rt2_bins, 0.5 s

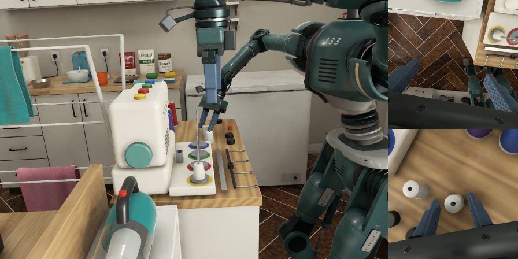R 430 -307 36, 39 25 -88, 54 -84 0, 46. L 501 306 328, 0 0 -100, -26 -96 0, 110. Base. Camera 618 960 480, -10 -94 -33, -99 13 -5

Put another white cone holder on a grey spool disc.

0 128 128 126 128 128 128 205 128 128 128 128 128 128 0 128 128 128
